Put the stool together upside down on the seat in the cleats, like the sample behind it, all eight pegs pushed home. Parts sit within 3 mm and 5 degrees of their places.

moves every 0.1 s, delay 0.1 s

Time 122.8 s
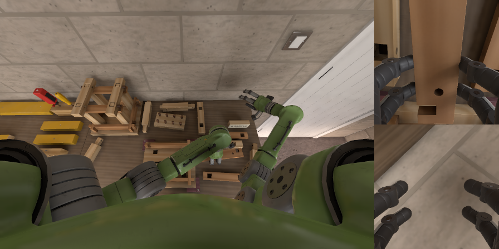C563 R585659370462553576429431512063t519460646i518539646m482539646r482460646e562631261 L535689298510599492516490402043t518529646i518470646m482470646r482530646e467615257 E500563

R486497495496496499500t500512500i500488500m500488500r500512500 L488486521487478487500t500473490i500539483m500539483r500462484e487506504
R480496493494494498500t500512500i500488500m500488500r500512500 L487487520488478487500
R475495492492492498500t500502500i500496500m500496500r500503500 L487486520488478487500e489502503
R469495489490490497500t500511497i500483495m500483495r500517496 L487486520487478487500e490506503
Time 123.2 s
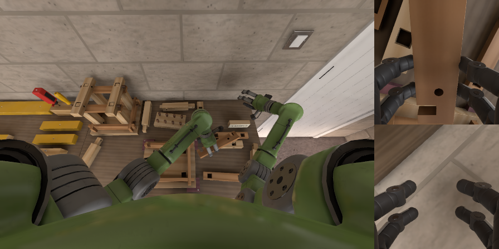C564 R579657367458559569427433512039t519473646i518528646m482528647r482472646e561630261 L531682306533592481542467415043t518529646i518470646m482470646r482530646e461615258 E500563

R463494488488488497500t500503500i500497500m500497500r500503500 L488486520487478488500
R455493486486486496500t500506499i500491498m500491498r500509498 L488487520487478488500
R448492484484483496500t500514496i500481493m500480493r500519493 L488487519488478487500
R445492482482482496500t500498501i500504501m500504501r500497501 L487487519488477487500
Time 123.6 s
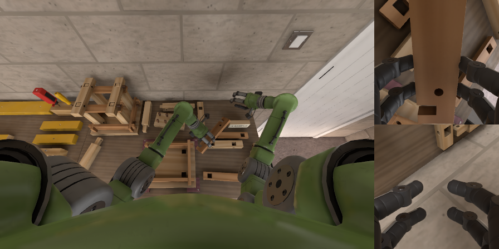C563 R562655362451572550421439510024t519479645i518519645m482519645r482480644e559625264 L527676315556580478557444440043t518529646i518470646m482470646r482530646e458616259 E500563

R445492482482482496500i500509503r500492503 L487487519488477487500
R450493484484484496500t500491503 L488487518488478487500
R457494487487486496500i500506502m500506502 L489487518488479487500
R466495490489489497500 L490488517488480488500
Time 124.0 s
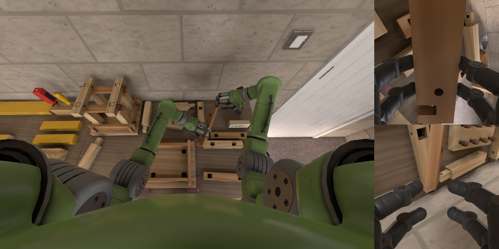C563 R541653354448583519416446505030t519476646i518523646m482523646r482477646e556619270 L522670323575564487559425472043t518529646i518470646m482470646r482530646e455616258 E500563

R472496491491491498500 L491490515490482490500
R478496492493493499500 L493491511492485492500
R483497493494494499500 L495492508494489494500
R490498496 L497496503497494497500
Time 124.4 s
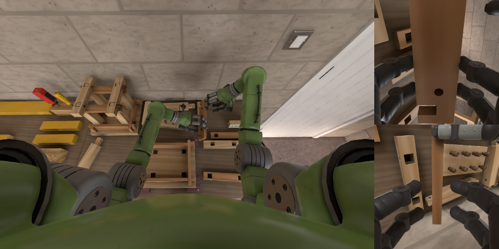C564 R530652351450586503414450501032t519476646i518524647m482524647r482477646e553614274 L519666330585552498552415497043t518529646i518470646m482470646r482530646e453616256 E500563

L499498501
R499499499
hold
hold
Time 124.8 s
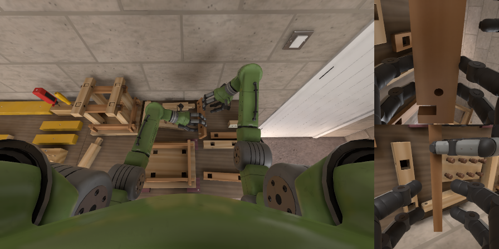C563 R528652350450587500413450500032t519476646i518524647m482524647r482476646e553613275 L519665331586551500551414500043t518529646i518470646m482470646r482530646e453616256 E500563

hold
R495509500499499501500t500501500i500497499m500497499r500502500
R489518500498499502500t500505499i500492498m500492498r500507499
R487522500t500501500i500498500m500498500r500501500
R488519499t500505499i500494499m500493499r500506499
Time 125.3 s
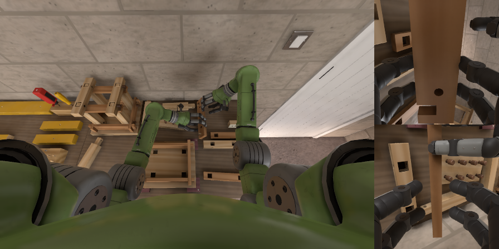C563 R526657350448586498414448500025t519479646i518520645m482520646r482480646e552616276 L519665331586551500551414500043t518529646i518470646m482470646r482530646e453616256 E500563

R489517498t500500501i500501500m500500501r500501500
R490515498t500506499i500492498m500492498r500509498
R494508499t500500501i500500501m500500501r500500501
Rt500504500i500498501m500497500r500502501
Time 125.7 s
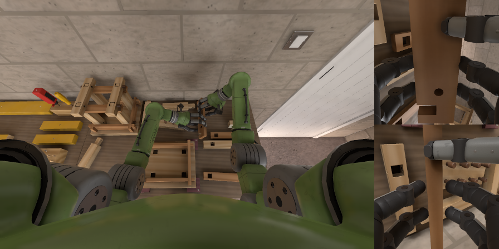C563 R521664350448586498414448500017t519482646i518516645m482515645r482484645e551619275 L519665331586551500551414500043t518529646i518470646m482470646r482530646e453616256 E500563

Rt500503500i500499501m500498501r500497501
Rt500505500i500497500m500496500
Rt500499500i500496500m500496500
Rm500501500
Ri500496500m500501500
